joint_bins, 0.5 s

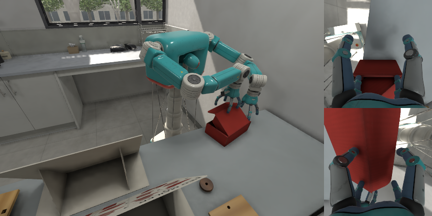R joints 72 19 -63 87 76 -98 -48, 418 -18 152, -7 0 -100, -58 82 4, 107, tips 0 -61 124, 60 0 124, 0 60 124, -61 0 123. L joints 64 27 -63 77 -111 88 95, 499 106 81, 0 -3 -100, 80 60 -2, 126, tips 0 73 123, 73 0 123, 0 -74 123, -74 0 123. Torso joints 496. Base. Camera 676 -798 630, -59 57 -57, 69 72 0

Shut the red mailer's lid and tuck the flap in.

128 131 116 150 101 134 147 84 128 152 126 96 128 125 128 96 125 160 128 125 128 128 128 128 128 128 128 240 128 128 128 128 128 128 128 129 128 129 128 128 128 128 128 128
